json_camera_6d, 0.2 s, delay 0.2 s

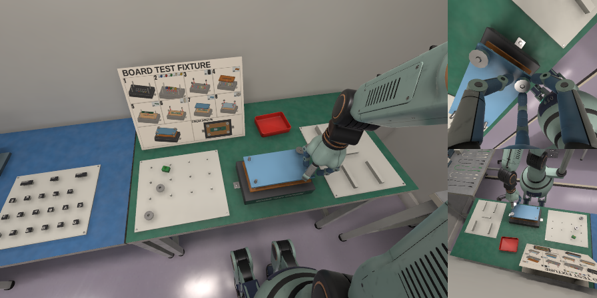R 266 65 590, 0 57 82, 28 79 -54, 35, tips 0 -25 147, 22 13 146, -22 13 147. Base. Head -10 56. Camera 643, 0 -56 -83
{"arm": {"position": [0.266, 0.065, 0.590], "rotation": [0.961, -0.228, 0.158, 0.278, 0.792, -0.544], "gripper": 0.035, "thumb": [0.000, -0.025, 0.147], "index": [0.022, 0.013, 0.146], "middle": [-0.022, 0.013, 0.147]}, "base": [0.000, 0.000, 0.000], "head": [-0.175, 0.976]}

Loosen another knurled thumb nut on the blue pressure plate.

{"arm": {"position": [0.266, 0.065, 0.590], "rotation": [0.959, -0.232, 0.160, 0.282, 0.791, -0.543], "gripper": 0.021, "thumb": [0.000, -0.017, 0.147], "index": [0.016, 0.010, 0.147], "middle": [-0.015, 0.008, 0.147]}, "base": [0.000, 0.000, 0.000], "head": [-0.174, 0.976]}
